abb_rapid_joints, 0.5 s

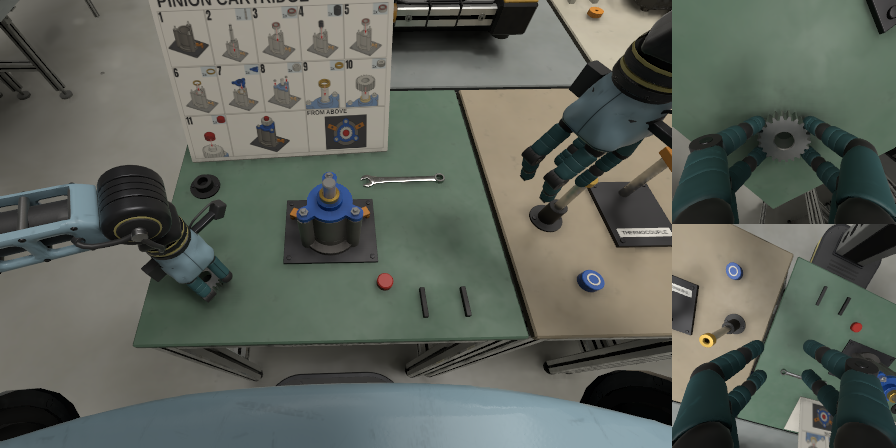R joints 90 77 -73 126 100 -104 -62, 369 -290 217, 0 0 -100, -38 93 0, 40, tips 19 -28 131, 19 28 131, -19 28 131, -19 -28 131. L joints 67 69 -90 135 -112 81 -60, 321 215 20, 0 0 -100, -62 -79 0, 38, tips 19 27 130, 19 -27 131, -19 -26 130, -19 27 131. Torso joints 662. Base. Camera 119 -2 545, 49 -1 -87, -3 -100 0
T_ROB_R: MoveAbsJ [90.1,77.3,-72.6,126.0,100.5,-103.9,-62.2], vmax, fine, tool0;
T_ROB_R: g_MoveTo 39.6;
T_ROB_R: Set_thumb [18.7,-28.0,130.7];
T_ROB_R: Set_index [18.6,27.8,130.9];
T_ROB_R: Set_middle [-18.6,27.7,130.9];
T_ROB_R: Set_ring [-18.6,-27.7,130.8];
T_ROB_L: MoveAbsJ [66.6,69.2,-90.1,135.4,-111.6,80.7,-60.0], vmax, fine, tool0;
T_ROB_L: g_MoveTo 38.2;
T_ROB_L: Set_thumb [18.9,26.9,130.4];
T_ROB_L: Set_index [18.6,-27.4,130.7];
T_ROB_L: Set_middle [-18.6,-26.1,130.3];
T_ROB_L: Set_ring [-18.6,26.9,130.7];
Set_torso [661.8];
Set_base [0.0,0.0,0.0];

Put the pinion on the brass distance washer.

T_ROB_R: g_MoveTo 40.1;
T_ROB_R: Set_thumb [18.7,-28.3,130.7];
T_ROB_R: Set_index [18.6,28.5,131.0];
T_ROB_R: Set_middle [-18.6,28.4,130.9];
T_ROB_R: Set_ring [-18.6,-28.3,130.9];
T_ROB_L: MoveAbsJ [71.1,71.0,-85.2,138.8,-103.8,86.1,-59.9], vmax, fine, tool0;
T_ROB_L: g_MoveTo 23.8;
T_ROB_L: Set_thumb [18.1,19.7,129.0];
T_ROB_L: Set_index [18.6,-13.8,127.4];
T_ROB_L: Set_middle [-18.6,-14.3,127.9];
T_ROB_L: Set_ring [-18.6,14.1,127.3];
